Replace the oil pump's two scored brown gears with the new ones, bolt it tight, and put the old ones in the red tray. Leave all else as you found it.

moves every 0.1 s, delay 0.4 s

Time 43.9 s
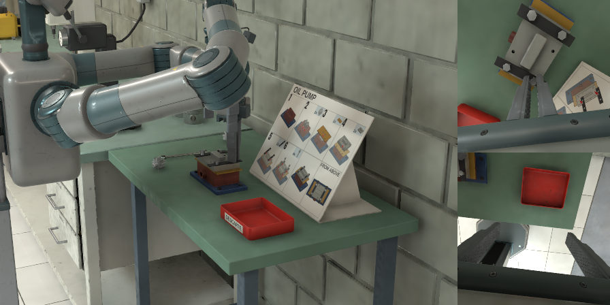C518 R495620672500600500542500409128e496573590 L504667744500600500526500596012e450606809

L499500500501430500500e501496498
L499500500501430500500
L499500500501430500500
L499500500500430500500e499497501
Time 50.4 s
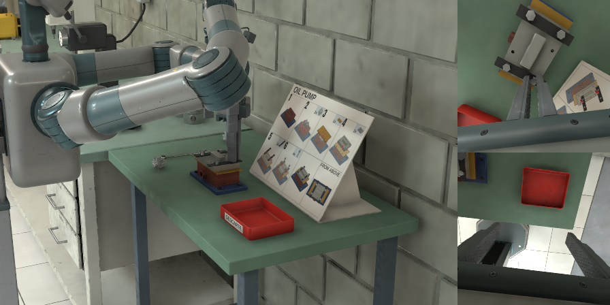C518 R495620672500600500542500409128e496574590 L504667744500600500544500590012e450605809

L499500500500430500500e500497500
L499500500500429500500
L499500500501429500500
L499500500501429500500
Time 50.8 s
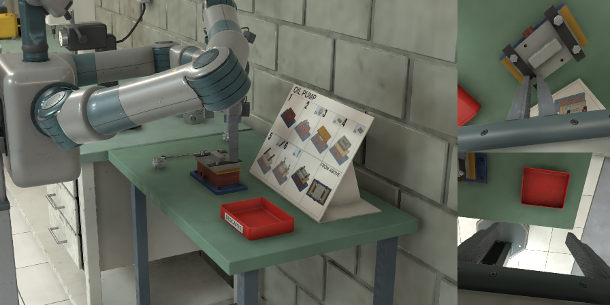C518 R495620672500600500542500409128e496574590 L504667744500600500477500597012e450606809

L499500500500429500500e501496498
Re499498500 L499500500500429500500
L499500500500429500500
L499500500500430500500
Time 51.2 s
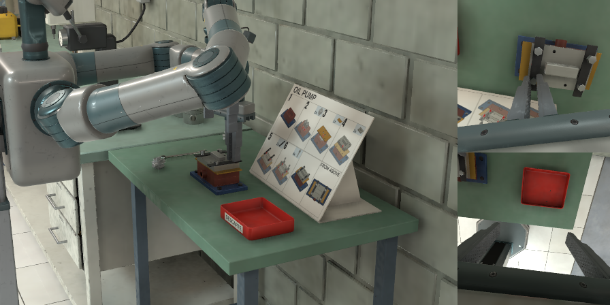C518 R495620672500600500542500409128e496573590 L504667744500600500412500548012e450605809

L499500500500430500500
L499500500500430500500
L499500500500429500500
L499500500500429500500e499497501
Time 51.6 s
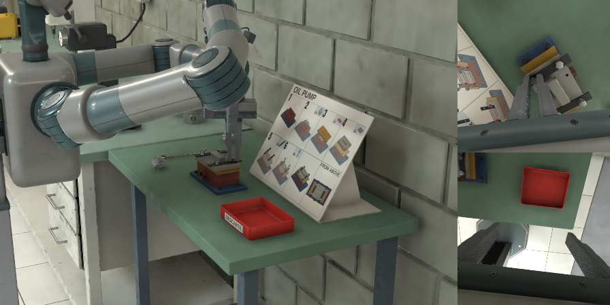C518 R495620672500600500542500409128e496573590 L503667744500600500403500477012e450604809

L499500500500429500500
L499500500500429500500
L499500500500429500500
L499500500500430500500e499496501
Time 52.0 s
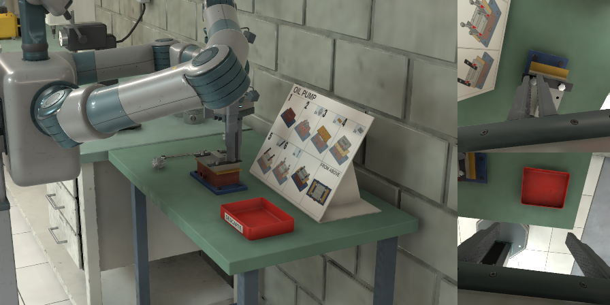C518 R495620672500600500542500409128e496573590 L503667744500600500451500413012e450604809

L499500500500430500500
L499500500500430500500
L499500500500429500500
L499500500500429500500e500496500
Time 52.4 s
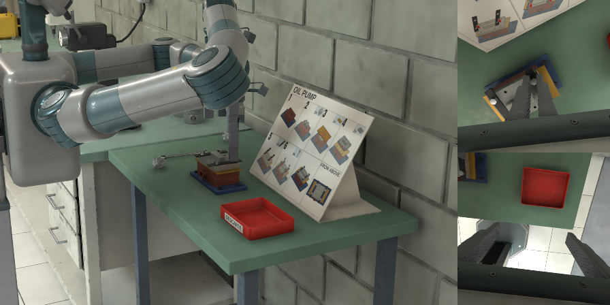C518 R495620672500600500542500409128e496573590 L503667744500600500532500405012e450603809

L499500501500436500500
L499500501500457500500
hold
hold
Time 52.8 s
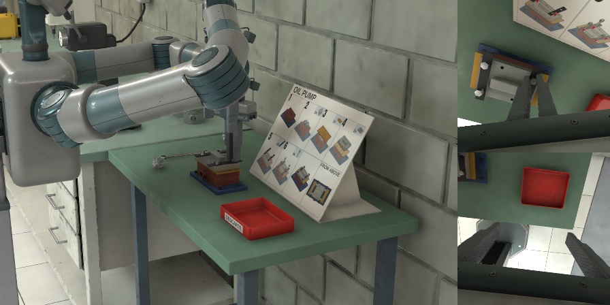C518 R495620672500600500542500409128e496573590 L503667744500600500591500459012e449602809

hold
hold
L499500501500500500510
L499500501500500500509
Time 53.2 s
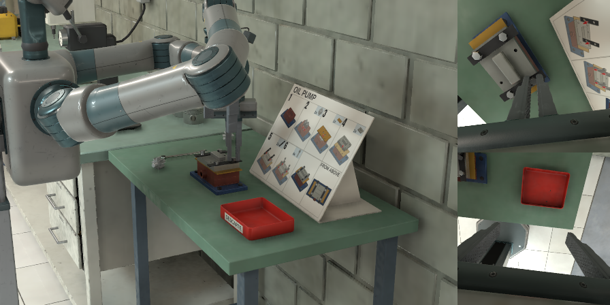C518 R495620672500600500542500409128e496572590 L503667744500600499600500506012e449601810

hold
hold
L499501500500507500500
L499501500500528500500
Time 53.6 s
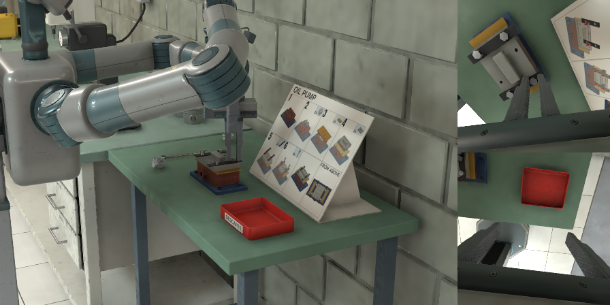C518 R495620672500600500542500409128e496572590 L504667744500600499600500506021e449601810

L499501500500550500500e502501497
L498500500500566500500
L498500500500571500500
L498500500500573500500
L499501500500573500500e501500498
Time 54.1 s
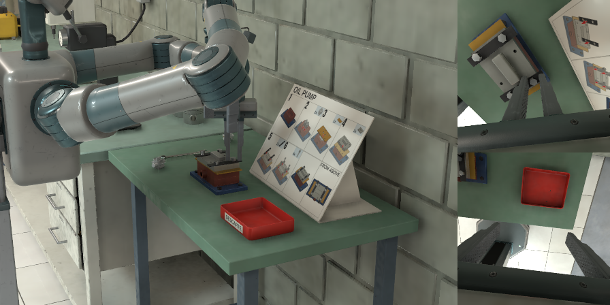C518 R495620672500600500542500409128e496573590 L504667744500600500598500480021e449602809

L499501501500573499500
L499501501500573499500
L499500500500572500500
L499500500500572500500
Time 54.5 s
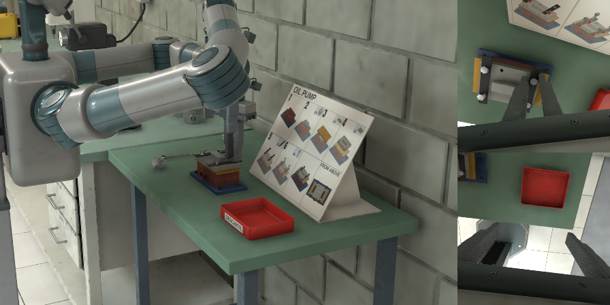C518 R495620672500600500542500409128e496573590 L503667744499600500550500414021e450603809

L499500500500572500500e501502499
L499501501500573500500
L499501501500573500500
L498501500500573500500e500501500
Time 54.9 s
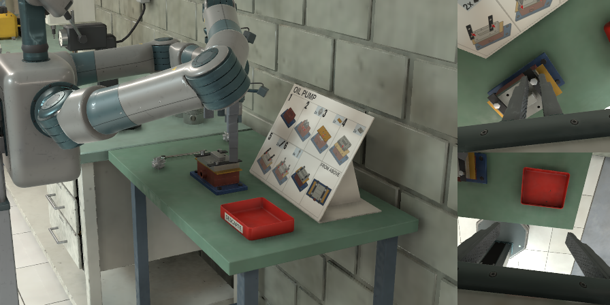C518 R495620672500600500542500409128e496573590 L504667744500600500468500405021e450604809

L499500500500573500500
L499500500500573499500
L499500500500573499500
L499501500499572500500e500500500
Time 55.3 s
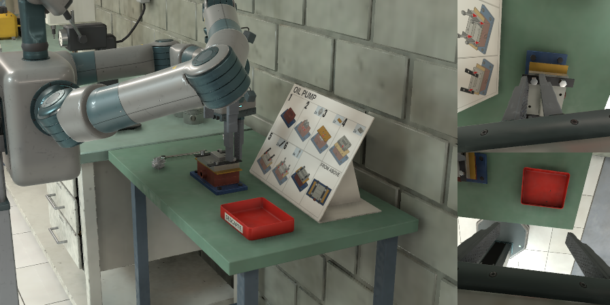C518 R495620672500600500542500409128e496573590 L504667744499600500408500462021e450605809

L499501501500572500500
L499501501500572500500
L499500500500573499500
L499500500499573500500
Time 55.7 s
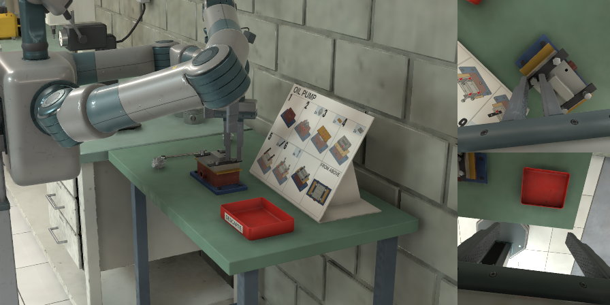C518 R495620672500600500542500409128e496573590 L503667744500600500411500545021e450605809

L499500500500571500500e499499501
L499501501500565500500
L498500500500554499500
L498500500500535500500
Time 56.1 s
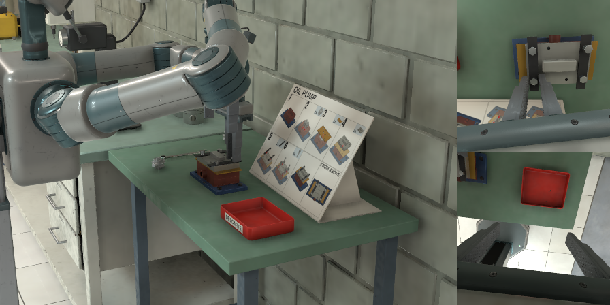C518 R495620672500600500542500409128e496573590 L504667744500600500475500597021e450606809

L499500500500517500479
hold
hold
hold
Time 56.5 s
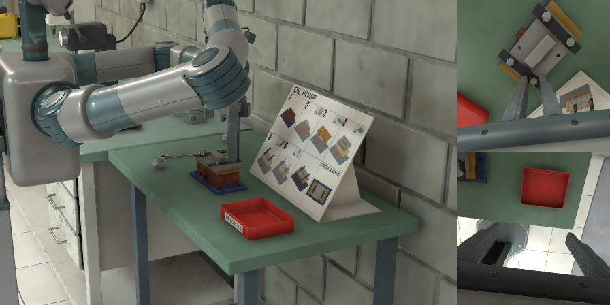C518 R495620672500600500542500409128e496573590 L503667744500600500541500591021e450606809

hold
hold
L498500501500495500500
L498500501500475500500
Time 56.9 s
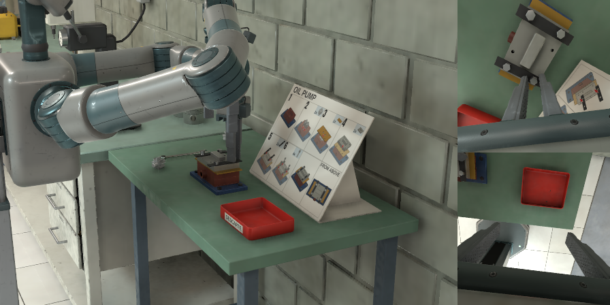C518 R495620672500600500542500409128e496573590 L504667744500600500545500589019e450606809

L498500501500452500500
L498500501500436500500e500497500
L498500500500431500500
L498500500500430500500
